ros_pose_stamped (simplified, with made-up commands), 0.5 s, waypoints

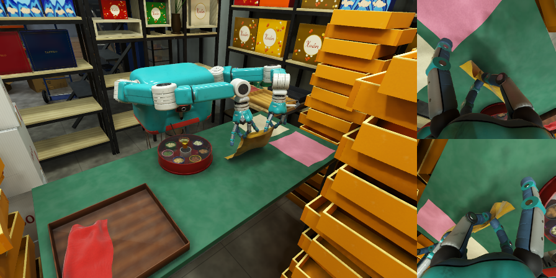R 533 64 161, 21 8 -97, -98 -4 -22, 0, tips 0 3 120, 76 0 122, 0 15 120, -82 0 119. L 540 259 158, 11 0 -99, 99 6 11, 0, tips 0 -3 120, 75 0 122, 0 -14 120, -75 0 122. Base. Camera 1097 -560 648, -68 52 -52, 59 81 4
right_pose: {position: {x: 0.5326, y: 0.0637, z: 0.1607}, orientation: {x: -0.718, y: 0.686, z: -0.050, w: 0.104}}
right_gripper: {position: 0.0000}
right_thumb: {thumb_x: 0.0000, thumb_y: 0.0029, thumb_z: 0.1197}
right_index: {index_x: 0.0757, index_y: 0.0000, index_z: 0.1220}
right_middle: {middle_x: 0.0000, middle_y: 0.0152, middle_z: 0.1195}
right_ring: {ring_x: -0.0819, ring_y: 0.0000, ring_z: 0.1195}
left_pose: {position: {x: 0.5401, y: 0.2594, z: 0.1576}, orientation: {x: 0.685, y: 0.727, z: 0.038, w: 0.039}}
left_gripper: {position: 0.0000}
left_thumb: {thumb_x: 0.0000, thumb_y: -0.0026, thumb_z: 0.1199}
left_index: {index_x: 0.0752, index_y: 0.0000, index_z: 0.1218}
left_middle: {middle_x: 0.0000, middle_y: -0.0137, middle_z: 0.1203}
left_ring: {ring_x: -0.0752, ring_y: 0.0000, ring_z: 0.1219}
base: {forward: 0.0000, left: 0.0000, turn_left: 0.000}

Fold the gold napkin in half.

right_pose: {position: {x: 0.5547, y: 0.0641, z: 0.2046}, orientation: {x: -0.722, y: 0.675, z: -0.072, w: 0.133}}
right_thumb: {thumb_x: 0.0000, thumb_y: 0.0224, thumb_z: 0.1023}
right_index: {index_x: 0.0754, index_y: 0.0000, index_z: 0.1221}
right_middle: {middle_x: 0.0000, middle_y: -0.0138, middle_z: 0.0990}
right_ring: {ring_x: -0.0844, ring_y: 0.0000, ring_z: 0.1176}
left_pose: {position: {x: 0.5595, y: 0.2599, z: 0.2014}, orientation: {x: 0.686, y: 0.722, z: 0.067, w: 0.068}}
left_thumb: {thumb_x: 0.0000, thumb_y: -0.0227, thumb_z: 0.1019}
left_index: {index_x: 0.0759, index_y: 0.0000, index_z: 0.1217}
left_middle: {middle_x: 0.0000, middle_y: 0.0167, middle_z: 0.0974}
left_ring: {ring_x: -0.0753, ring_y: 0.0000, ring_z: 0.1218}
base: {forward: 0.0001, left: 0.0000, turn_left: 0.000}
